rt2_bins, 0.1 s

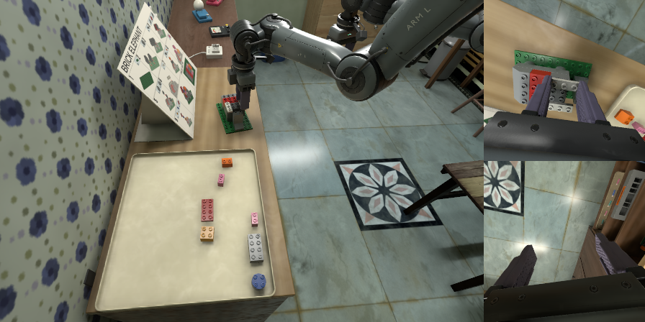R 463 7 127, 0 0 -100, 0 100 0, 94. L 446 395 86, 0 0 -100, -98 19 0, 40. Base. Camera -139 708 609, 54 -29 -79, -45 -89 3

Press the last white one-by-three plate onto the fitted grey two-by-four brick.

0 128 128 128 128 128 128 0 128 128 127 128 128 128 252 128 128 128
